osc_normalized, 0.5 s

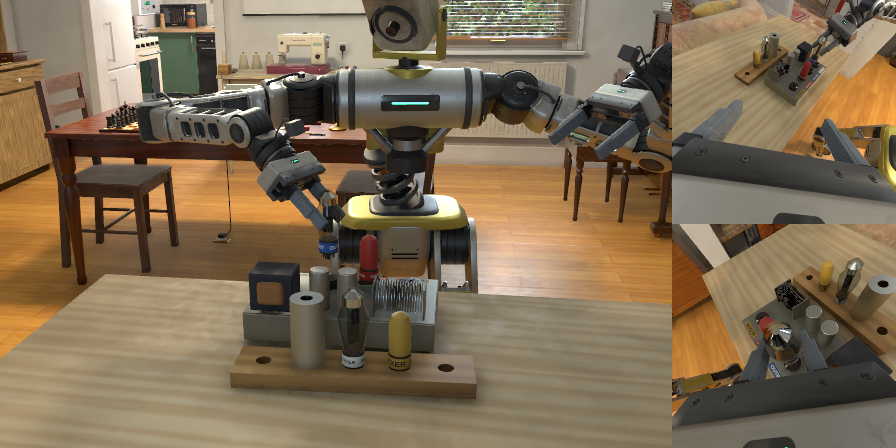R 445 -153 993, 41 65 -64, 84 -53 0, 40. L 405 256 1107, 31 -77 -56, -93 -37 0, 110. Camera 1592 -98 1355, -95 -4 -31, -3 100 -1

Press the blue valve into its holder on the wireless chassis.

[-0.015, -0.010, -0.056, -0.004, 0.007, 0.016, 0.98, 0.000, 0.000, 0.000, 0.000, 0.000, 0.000, -1.00]
